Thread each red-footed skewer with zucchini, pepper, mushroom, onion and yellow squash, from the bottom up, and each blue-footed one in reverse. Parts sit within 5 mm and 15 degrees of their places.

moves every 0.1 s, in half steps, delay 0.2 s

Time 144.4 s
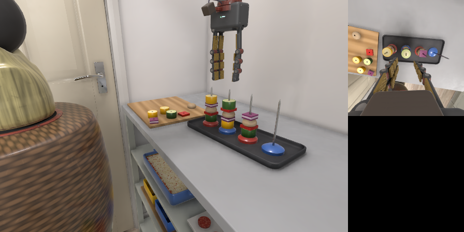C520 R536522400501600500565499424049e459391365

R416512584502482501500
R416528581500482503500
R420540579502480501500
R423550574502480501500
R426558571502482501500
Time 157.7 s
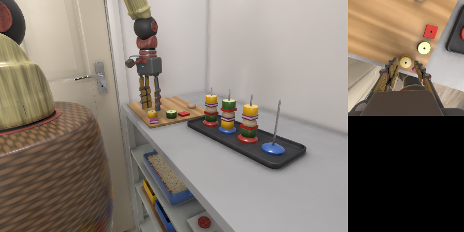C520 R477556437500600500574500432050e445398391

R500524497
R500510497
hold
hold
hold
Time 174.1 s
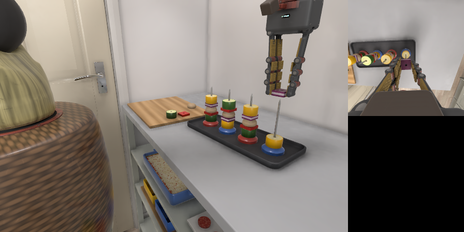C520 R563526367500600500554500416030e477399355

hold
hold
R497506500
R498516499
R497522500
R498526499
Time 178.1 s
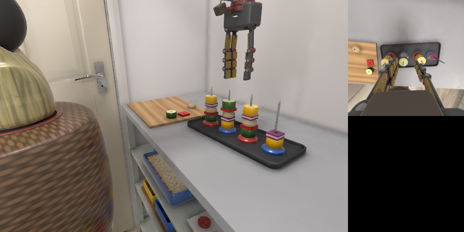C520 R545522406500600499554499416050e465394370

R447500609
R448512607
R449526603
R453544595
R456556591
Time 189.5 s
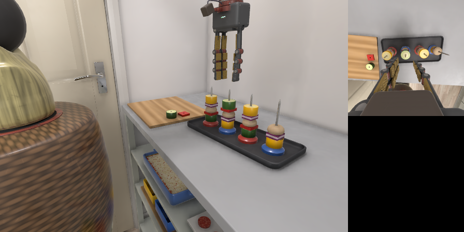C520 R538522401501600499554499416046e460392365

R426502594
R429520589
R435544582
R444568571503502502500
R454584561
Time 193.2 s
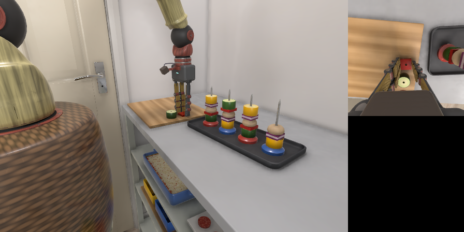C520 R508563440500600500554500416034e464409396

R501440496
R505406491
R509394482
R517386475
R524390466
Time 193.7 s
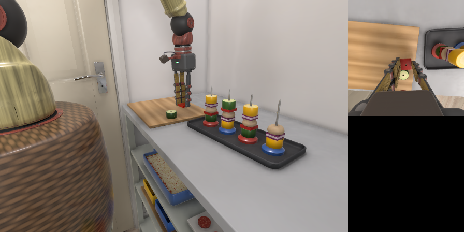C520 R509547439500600500554500416034e458400389

R536400452
R547416438
R559444422
R568472411
R573492405
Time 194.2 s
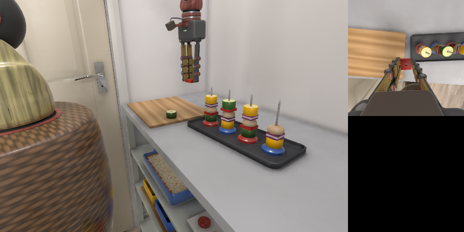C520 R517526429500600501554501416034e453392378

R573496405
R571498403
R571498403
R571498403
R570498405
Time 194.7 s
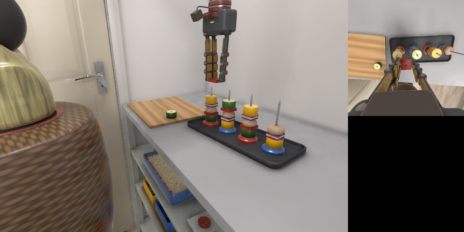C520 R537524403499600501554501416034e460392367

R570498405
R570500405
R569502407
R566504410
R555508424
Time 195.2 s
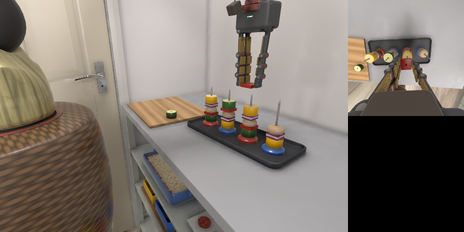C520 R555524379499600501554502416034e471395359

R542510441
R520506468
R506500489
hold
hold
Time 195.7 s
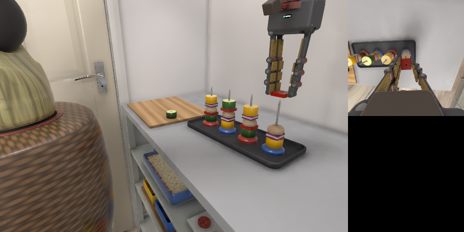C520 R564527367499600501554501416034e477399355

R497496500498500499500
hold
hold
R496506499
R496514499
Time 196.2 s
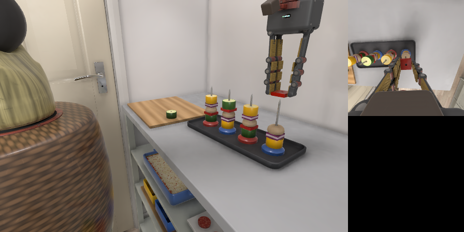C520 R564526367500600500554500416034e477399355

R496518499
R498518499
R498526499
R497536500
R496552499
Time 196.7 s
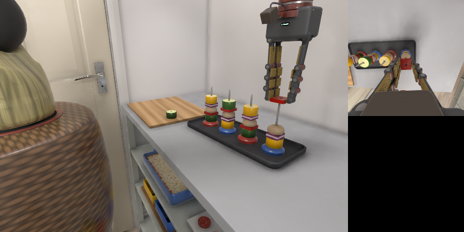C520 R564532367500600500554500416034e479401355

R497562500501500498513
R496556499
R497540500
R497518500
hold
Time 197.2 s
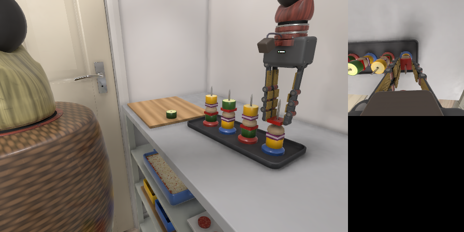C520 R564546367500600500554500416039e485407356

hold
hold
hold
hold
hold
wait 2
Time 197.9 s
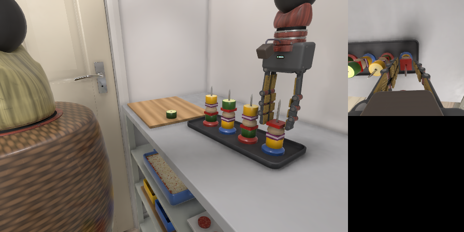C520 R564547367500600501554500416047e486407356

R494494501
hold
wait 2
R497470500
R496440499
R493406502
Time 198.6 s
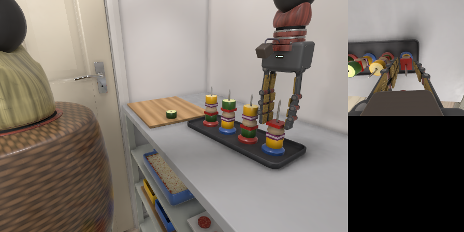C520 R563545367500600500554500416047e485407356

R484398510500500500505
R467406532
R444432555
R426460571
R420480579
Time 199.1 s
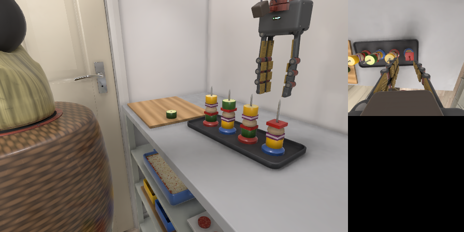C520 R557524373501600500554500416048e471396357

R416494581
R416496581
R416498581
R416496581
R416498581
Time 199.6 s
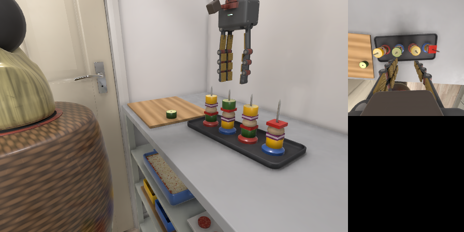C520 R537522393501600500554499416052e458390363

R416498581
R417508580
R421518578
R425538573
R430554569
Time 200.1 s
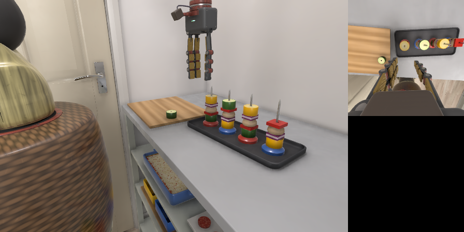C520 R517524414501600499554499416052e448388369

R436570562
R440578557
R445584551
R451586546
R463576534
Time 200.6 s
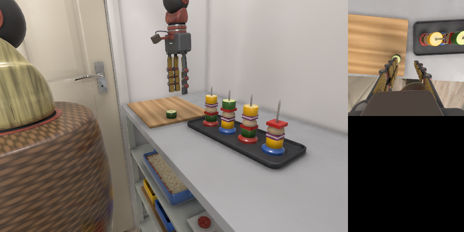C520 R501541430501600499554499416052e450394381

R475560521
R489534507
hold
R501498498
R500498497502500501500
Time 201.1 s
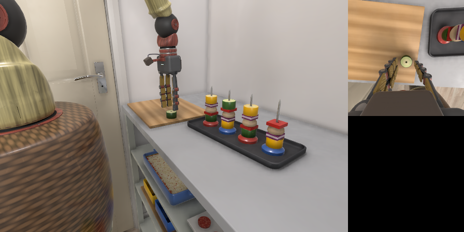C520 R495554435501600500554499416052e453400389

hold
hold
hold
hold
hold
R504496495
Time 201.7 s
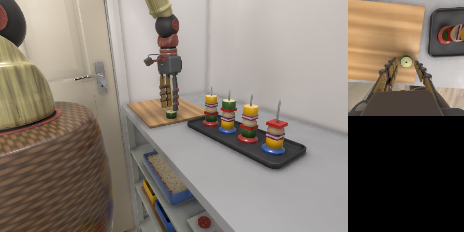C520 R495554435500600500554500416052e454400389

hold
hold
R500498497
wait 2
R498512496
R497526498500500500484
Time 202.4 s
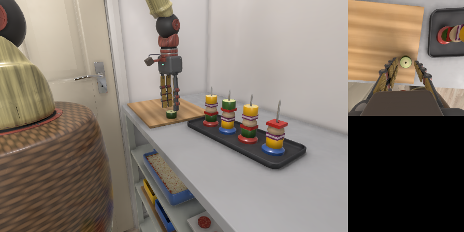C520 R496554435500600500554500416052e454400389

R497536498
R500530497
R498518496
R501504498
R500496497
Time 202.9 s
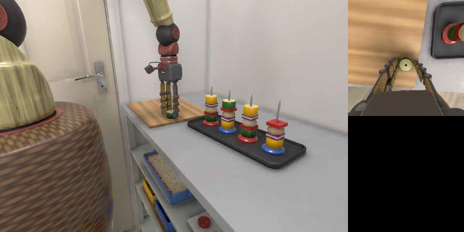C520 R495562435500600500554500416047e457404392

hold
hold
hold
R501498498500500500495
hold
R500496497
